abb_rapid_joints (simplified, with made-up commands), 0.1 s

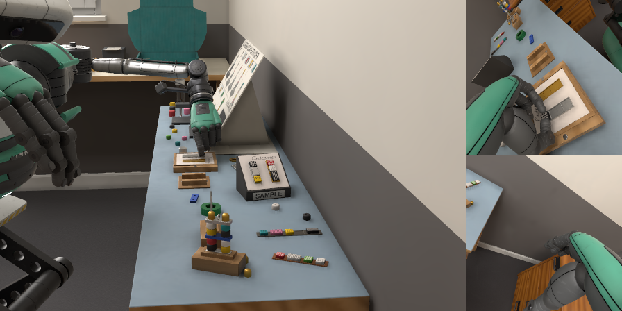R joints 71 128 -22 130 119 -69 21, 373 -358 1055, 0 0 -100, 100 0 0, 96, tips 15 -12 123, 21 106 124, 4 106 125, -13 107 122, -28 104 102. L joints 104 108 -92 103 126 -76 -86, 380 464 817, 8 2 -100, -28 96 0, 3, tips 17 -33 106, 18 -58 108, 7 -45 63, -11 -42 56, -22 -42 51. Torso joints 132. Base. Camera 705 -895 1249, -17 94 -30, 98 18 0
T_ROB_R: MoveAbsJ [71.3,127.6,-21.7,129.7,119.1,-68.8,20.9], v10, fine, tool0;
T_ROB_R: g_MoveTo 96.0;
T_ROB_R: Set_thumb [14.9,-12.0,123.1];
T_ROB_R: Set_index [21.1,105.6,124.2];
T_ROB_R: Set_middle [3.9,106.3,125.3];
T_ROB_R: Set_ring [-12.5,106.7,121.6];
T_ROB_R: Set_little [-28.2,104.3,102.2];
T_ROB_L: MoveAbsJ [104.0,108.3,-92.1,103.4,126.4,-76.0,-86.0], v10, fine, tool0;
T_ROB_L: g_MoveTo 3.1;
T_ROB_L: Set_thumb [17.4,-33.4,106.4];
T_ROB_L: Set_index [18.3,-57.9,108.3];
T_ROB_L: Set_middle [6.8,-44.9,62.7];
T_ROB_L: Set_ring [-10.6,-42.3,55.8];
T_ROB_L: Set_little [-22.3,-42.2,50.9];
Set_torso [131.9];
Set_base [0.0,0.0,0.0];

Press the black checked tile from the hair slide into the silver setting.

T_ROB_R: MoveAbsJ [71.1,127.5,-21.4,129.6,119.0,-68.8,21.1], v20, fine, tool0;
T_ROB_L: MoveAbsJ [103.6,108.0,-93.0,103.1,126.5,-75.0,-86.8], v40, fine, tool0;
T_ROB_L: g_MoveTo 0.0;
T_ROB_L: Set_thumb [18.4,-41.9,102.4];
T_ROB_L: Set_index [20.3,-47.9,103.3];
T_ROB_L: Set_middle [6.8,-45.0,62.6];
T_ROB_L: Set_ring [-10.8,-42.5,55.6];
T_ROB_L: Set_little [-21.8,-41.7,51.2];
Set_base [0.0,-0.1,0.0];
